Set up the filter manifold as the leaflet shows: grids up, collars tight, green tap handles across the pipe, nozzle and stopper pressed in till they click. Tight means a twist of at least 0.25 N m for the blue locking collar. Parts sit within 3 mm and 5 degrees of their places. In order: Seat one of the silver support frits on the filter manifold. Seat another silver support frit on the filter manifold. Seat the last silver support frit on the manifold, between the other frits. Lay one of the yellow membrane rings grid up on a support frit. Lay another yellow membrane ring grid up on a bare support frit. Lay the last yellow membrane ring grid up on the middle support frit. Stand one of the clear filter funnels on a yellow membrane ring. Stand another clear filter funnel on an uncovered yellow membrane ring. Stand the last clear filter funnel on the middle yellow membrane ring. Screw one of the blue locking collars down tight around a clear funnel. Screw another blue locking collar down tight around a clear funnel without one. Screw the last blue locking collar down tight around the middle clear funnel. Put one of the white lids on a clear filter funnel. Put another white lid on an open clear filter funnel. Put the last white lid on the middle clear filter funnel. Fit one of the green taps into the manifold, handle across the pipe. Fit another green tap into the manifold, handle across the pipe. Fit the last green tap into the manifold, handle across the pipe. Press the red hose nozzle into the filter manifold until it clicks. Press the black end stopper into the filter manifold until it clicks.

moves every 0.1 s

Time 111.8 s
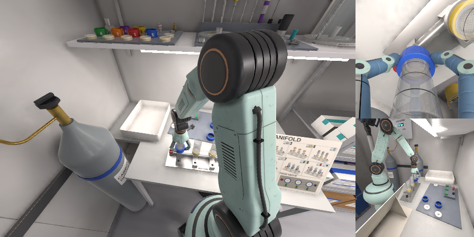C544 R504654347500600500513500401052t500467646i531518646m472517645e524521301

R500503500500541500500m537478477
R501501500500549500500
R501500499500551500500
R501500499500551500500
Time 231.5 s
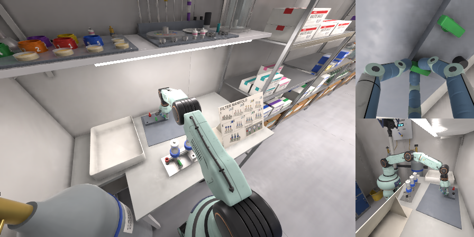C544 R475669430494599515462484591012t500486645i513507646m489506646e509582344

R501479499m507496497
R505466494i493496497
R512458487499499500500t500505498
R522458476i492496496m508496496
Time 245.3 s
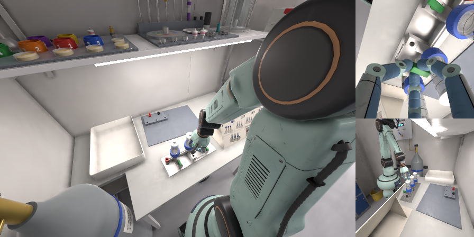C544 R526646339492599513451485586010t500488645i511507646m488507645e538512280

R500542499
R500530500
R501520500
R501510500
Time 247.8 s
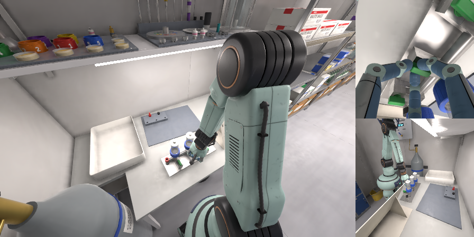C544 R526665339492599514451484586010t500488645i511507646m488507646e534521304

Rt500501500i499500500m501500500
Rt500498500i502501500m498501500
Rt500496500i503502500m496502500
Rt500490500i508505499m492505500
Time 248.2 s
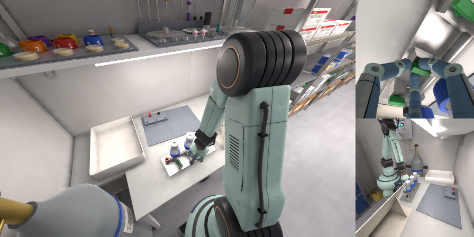C544 R526665339492599514451484586016t500485646i514508646m485509646e534521304

Rt500490501i509505500m492505501
Ri506504500m495503501
hold
R499495500m499500500
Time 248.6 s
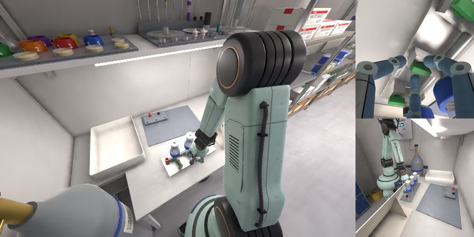C544 R526665338492599514451484586032t500476646i521513646m479512647e534521304

R498485500
R499470500500498500500
R500457500500496500500
R501448500500494500500
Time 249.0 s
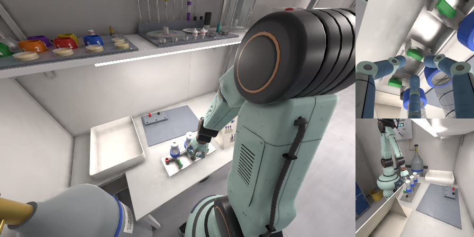C544 R526650339491599514447484584033t500476646i521513646m479512646e536515290

R500442500499492500500
R496441504499490500500
R490445510499488500500
R480456520499486500500
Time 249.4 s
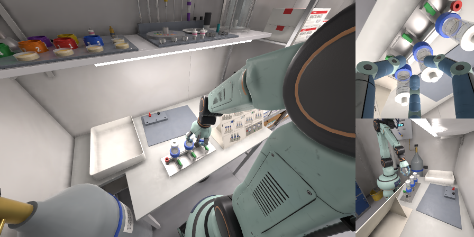C544 R523626342490599512435484574033t500476646i521513646m479512646e540510269

R468471531500485500500
R460488539500484500500
R457501543499484501500
R456509543500483501500
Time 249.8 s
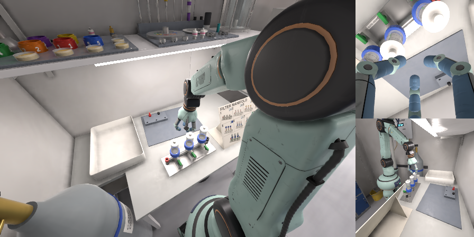C544 R507622358488599508419485557033t500476646i521513646m479512646e536512280

R455515543500482501500
R456518542500483501500
R456520543501483501500
R458520541501484501500
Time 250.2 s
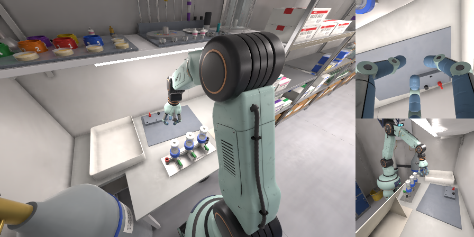C544 R488629376487599504407486535033t500476646i521513646m479512646e526522302

R457521541501484501500
R457522542501485502500
R456523542501485502500
R458522541501487501500
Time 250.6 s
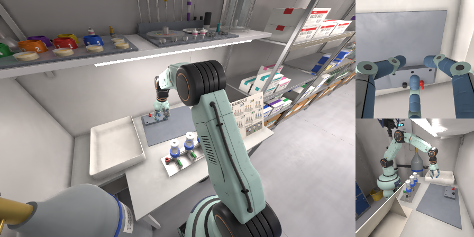C544 R470638394485599501402485513033t500476646i521513646m479512646e514538321

R459521539501489501500
R462520536501490501500
R468518531501492501500
R475516524
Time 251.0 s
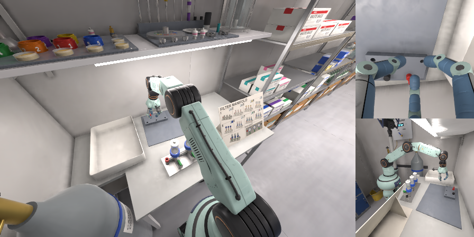C544 R455645409486599499401486501033t500476646i521513646m479512646e504561334

R483515517501498501500
R490510510
R495505504
R499501500500500501500
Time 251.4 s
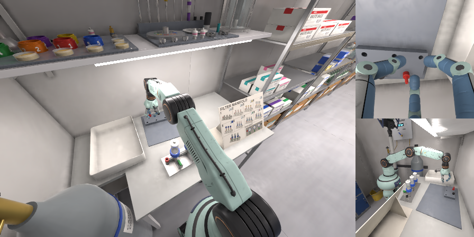C544 R451649413485599500401485500033t500476646i521513646m479512646e501573338

hold
hold
B504499500
B516496500
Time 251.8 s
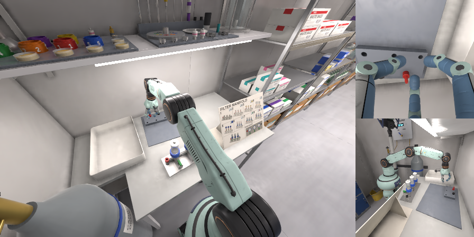C544 R451648413485599500401485499033t500476646i521513646m479512646e501573338

B529493500
B534491499
B529493499
B515496500
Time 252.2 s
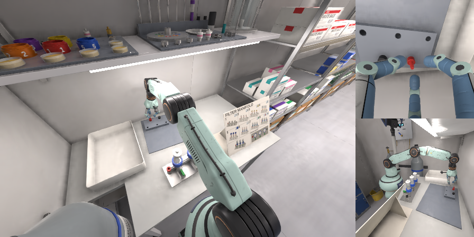C544 R451650412485599499401485500033t500476646i521513646m479512646e502573335

hold
hold
hold
hold
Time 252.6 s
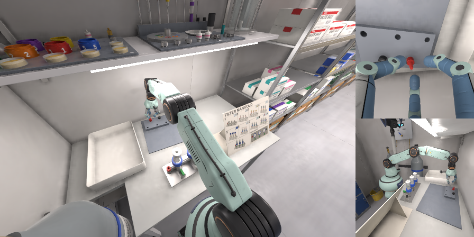C544 R451648413484599500401484500033t500476646i521513646m479512646e501573338

hold
R500501500
hold
hold
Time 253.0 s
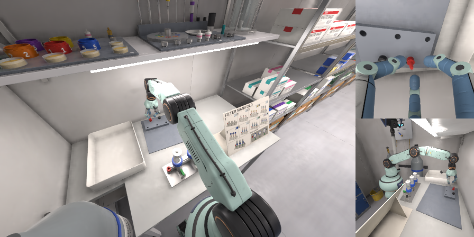C544 R451649413485599499401485500033t500476646i521513646m479512646e501573338

hold
R497499504502496499500
R494499508506490498500
R491505513510482495500
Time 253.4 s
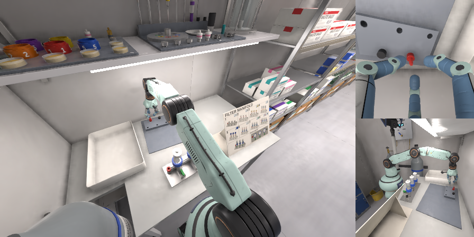C544 R450649416487599504402487488033t500476646i521513646m479512646e500575338

R488513517513475493500
R488518517515473491500
R490517514514474490500
R493514508511480491500
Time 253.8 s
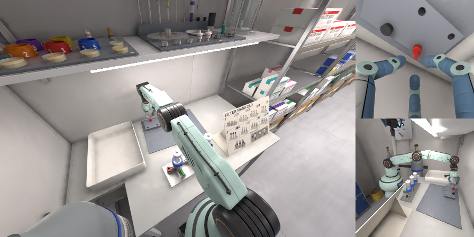C544 R445656422496598519413506451033t500476646i521513646m479512646e495584338

R497511504507488494500
R498505502504494497500
hold
R500501500
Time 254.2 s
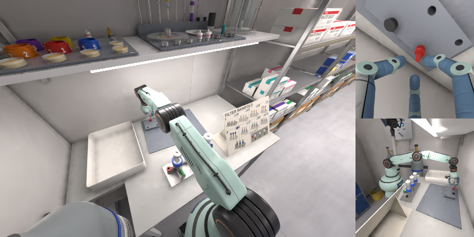C544 R445658423498597524418512444033t500476646i521513646m479512646e493584337

R500500500500500500500
R500500500
R500501500
R500508500500501500500
R500515500500503500500
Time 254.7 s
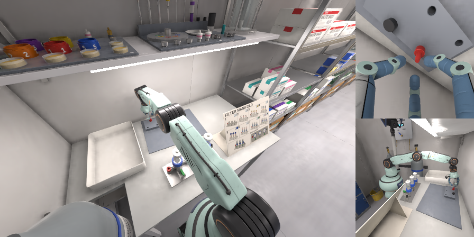C544 R445659423498597524418512444033t500476646i521513646m479512646e493585337

R499521500500503500500
R499523500501502500500
R500520500
R500513500
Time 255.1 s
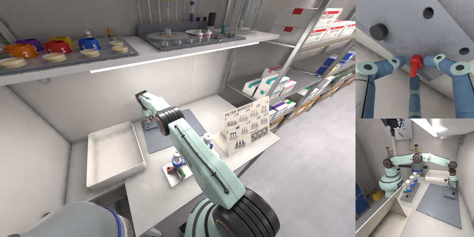C544 R445668423499597525416512447033t500476646i521513646m479512646e492589337

R500507500
hold
Ri501500501
hold
Rt500506500i498498501m505497500
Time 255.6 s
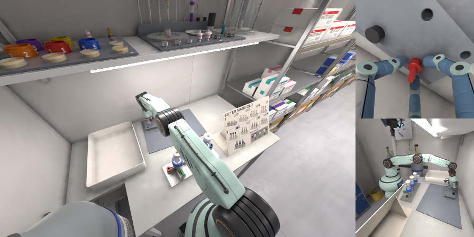C544 R444670423499597525416512447032t500476646i520512646m479512646e492590337

Rt500511500i492495501m510494500
Rt500504500i498499501m503498500
Rt500509496i489494495m512493494
Rt500520488i475486483m525486482
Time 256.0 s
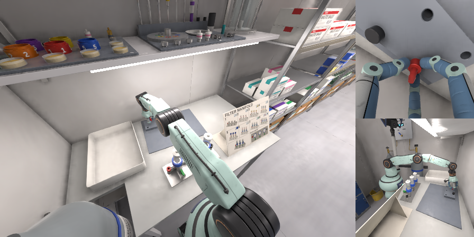C544 R445670423499597525416512447018t500484646i515509646m485508646e492590337

Rt500528482i467481473m534481473
R500498500t500522488i473484481m527485481
R500490500t500520488
R500483499
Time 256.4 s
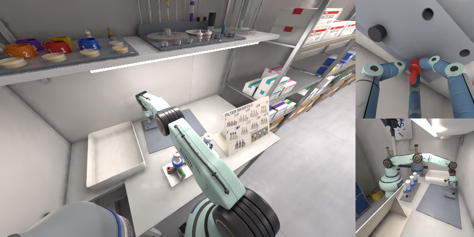C544 R445667423499597525416512447016t500485645i514508645m486508645e492589337

R501481492
R503484481499501500500
R505487465499505500500
R508491451500508500500t500522487i471484479m528484480
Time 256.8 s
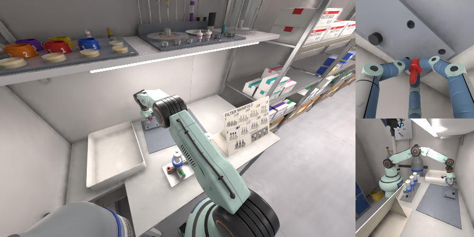C544 R446661412499597525413512451016t500485645i514508645m486508645e493572332

R510493443500512499500t500525485i468482475m531482476
R510494439499515499500t500527482i465480470m534480471
R510495439499516500500t500529481i464479468m535480469
R510495439498518500500
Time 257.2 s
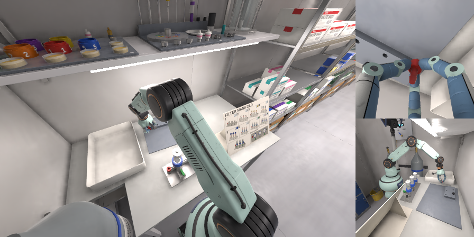C544 R451658386504597525405512472015t500485645i514508645m486507645e494550319

R510495438498520499500
R510496440499520499500
R510496440499520499500
R511495439498521499500
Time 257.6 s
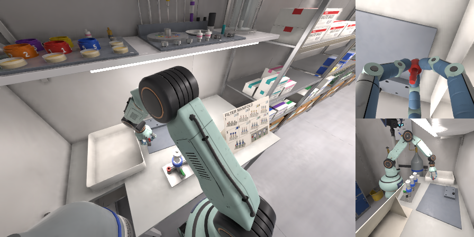C544 R456656359512597522401512501015t500485645i514508645m486508645e496537306

R513495440498521499500
R516495441498521500500
R521495443499520500500
R528495447499518499500
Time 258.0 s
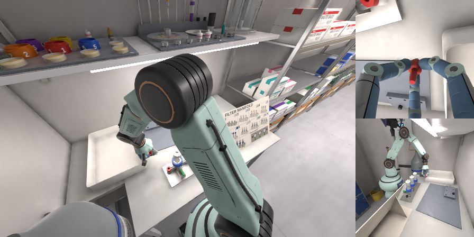C544 R464654334517597518405511530015t500485645i514508645m486508645e499528294

R536496455498517499500
R541496466498515499500
R540498479499512499500
R536501489499509499500
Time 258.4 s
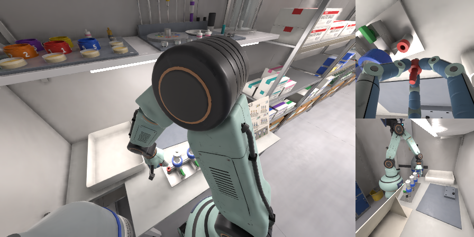C544 R481653321520597513413511548015t500485645i514508645m486508645e508521287

R526505496499505499500
R516506500t500526483i467480471m533482473
R507504501t500521488i472484479m528485481
Rt500520488i473484480m526486482
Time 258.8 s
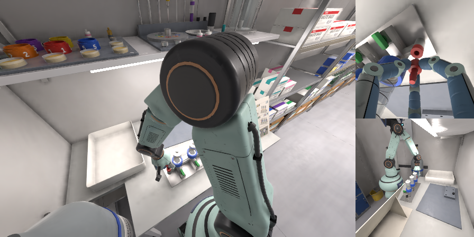C544 R487655320521597512415512551015t500485645i514508645m486508645e511520287

Rt500520489
hold
R500501500
R501503499
R501504499
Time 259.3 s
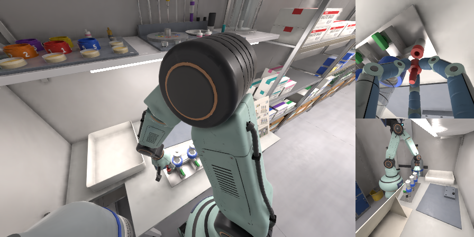C544 R488655320521597512415512551015t500485645i514508645m486508645e510520288

R501505500
R501506500
R501506499
R501505499500500501500
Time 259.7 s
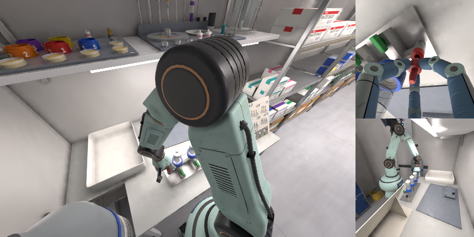C544 R488658320521597512415513551015t500485645i514508645m486508645e509521289

R501505500499500502500
R502505501499500503500
R501505501499500503500
R501505501498500502500
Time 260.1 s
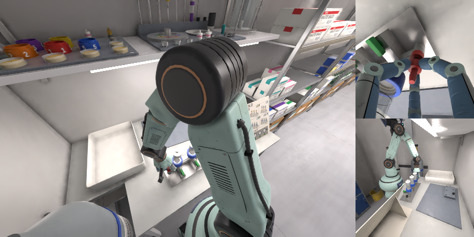C544 R488660320518598511414510551015t500485645i514508645m486508645e509522290

R501506500t500522487i471484478m528486480
R500507500500500501500t500525484i468482473m531484476
R500507500t500528482i466480469m534482472
R500508500t500529481i464479467m536481470
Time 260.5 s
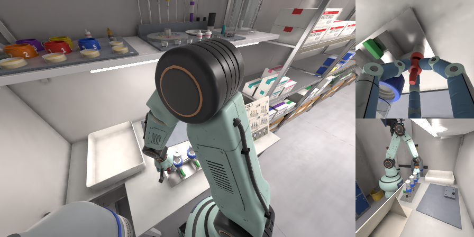C544 R488662320516598510414509551015t500485645i513508645m486508645e508522292

R500509500t500528481i465479468
R500510500t500529480i465480469m536480469
R500509500
R500511500
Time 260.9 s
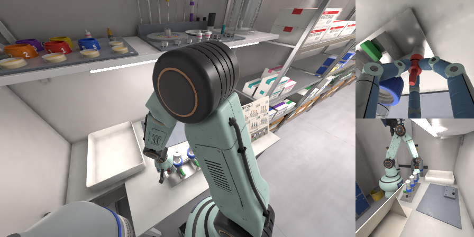C544 R488663320516598510414509550015t500486644i513508644m486507645e507523293

hold
hold
R500504500
R500499500
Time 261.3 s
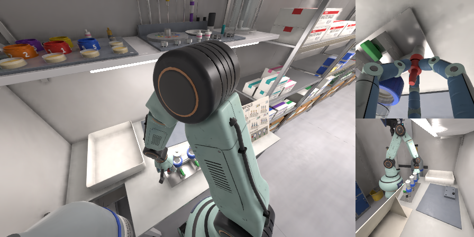C544 R488663320516598510414509550015t500486644i513508644m486507645e507523292

R500499500
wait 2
Rt500515492i480488487m521488487
Rt500501500i499500500m501500500
Rt500498500i501501500m498501500
Rt500496500i503502500m497502500
